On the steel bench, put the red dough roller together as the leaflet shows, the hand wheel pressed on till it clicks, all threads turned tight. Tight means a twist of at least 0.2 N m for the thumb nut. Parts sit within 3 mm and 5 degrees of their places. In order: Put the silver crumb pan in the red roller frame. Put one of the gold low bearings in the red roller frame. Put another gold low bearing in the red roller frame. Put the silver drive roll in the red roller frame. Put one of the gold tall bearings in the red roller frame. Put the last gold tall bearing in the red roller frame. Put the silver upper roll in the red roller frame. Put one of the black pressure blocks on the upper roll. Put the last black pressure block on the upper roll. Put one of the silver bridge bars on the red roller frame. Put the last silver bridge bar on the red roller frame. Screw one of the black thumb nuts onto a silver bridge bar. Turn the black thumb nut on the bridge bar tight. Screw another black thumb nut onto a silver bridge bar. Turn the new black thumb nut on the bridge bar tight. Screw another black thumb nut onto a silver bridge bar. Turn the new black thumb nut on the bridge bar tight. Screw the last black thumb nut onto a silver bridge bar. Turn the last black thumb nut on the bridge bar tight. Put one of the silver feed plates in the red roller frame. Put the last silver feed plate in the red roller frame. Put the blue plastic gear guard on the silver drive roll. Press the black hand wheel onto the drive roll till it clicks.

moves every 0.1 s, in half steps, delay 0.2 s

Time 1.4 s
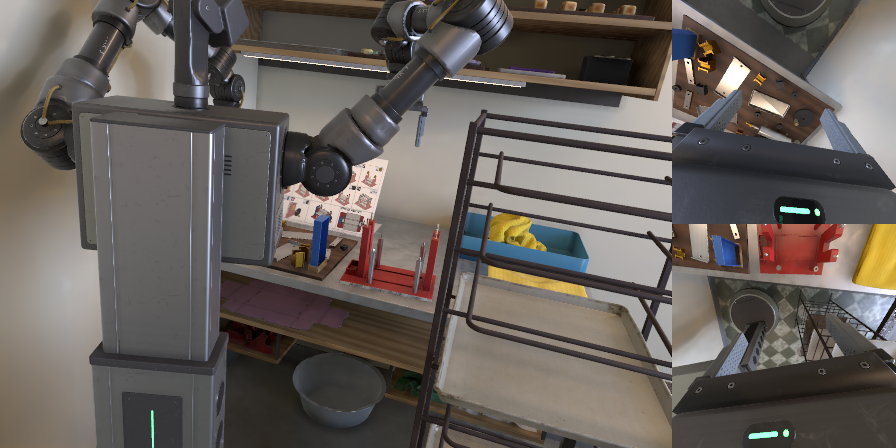C518 R542544548500600501600500500110e563476486 L434580587500600500400500500110e387478551

hold
hold
R500498500
R500492500e502496502 L498492498e500492500
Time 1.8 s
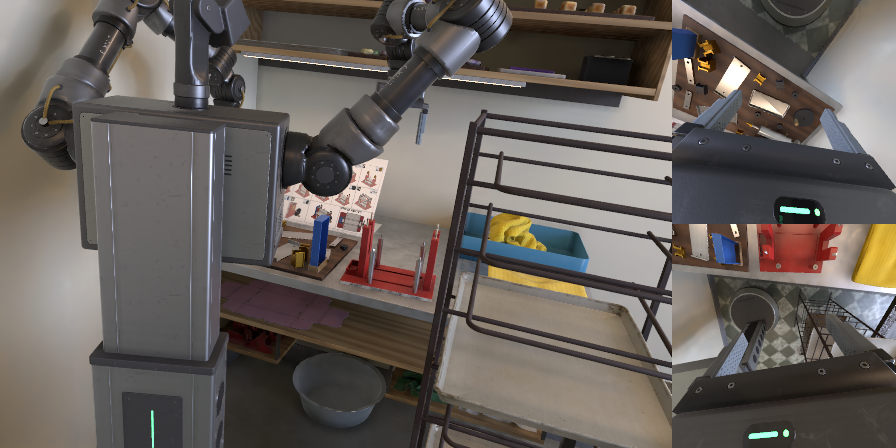C518 R542543548500600500600500500110e562475486 L434580587500600500400500500110e387478551

R500482500e502484502 L500482500e500482500
R500470500e502472502 L500470500e500470500
R500460500e500460500 L500460500e500460500
R498450500e496452498 L498448498e498452498
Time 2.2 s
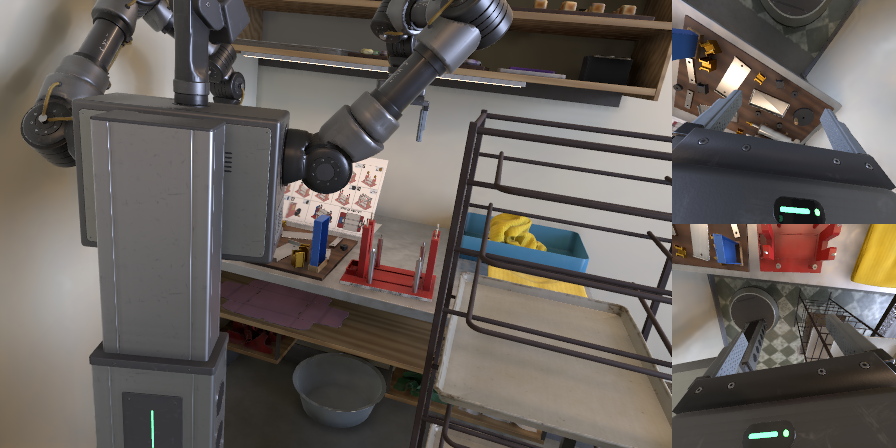C518 R542539548500600500600500500110e563472486 L434576587500600500400500500110e387474551

R498442498e494448499 L498442500e498448496
R498444498e494450499 L500444500e500450496
R500452500e500454500 L500454500e500454500
R500454500e500454500 L500454500e500454500
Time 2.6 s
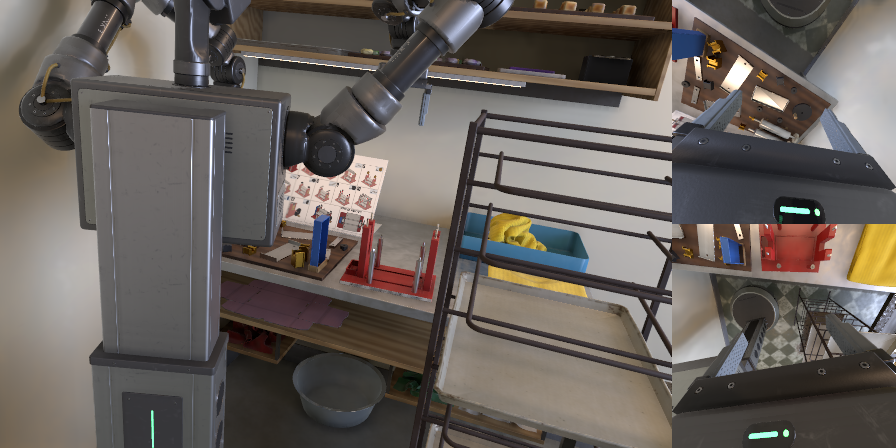C518 R542528547500600500600500499110e562463486 L434565587500600500400500500110e387465550

R502458500e502456500 L500458500e500456502
R500456500e500454500 L500454500e500454500
R500454500e500454500 L500454498e500454500
R498452500e498454500 L500452498e500452498
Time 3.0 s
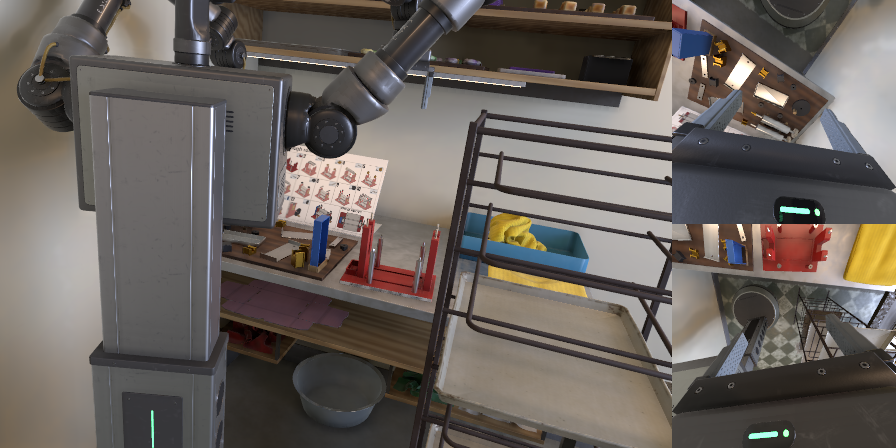C518 R542519548500600500600500500110e562454486 L434556587500600500400500500110e387456550

R498456500e502456500 L500458500e500456500
R500456500e502456500 L500458500e500456502
R500454500e500454500 L500454500e500454500
R500456500e500456500 L500454500e500454500
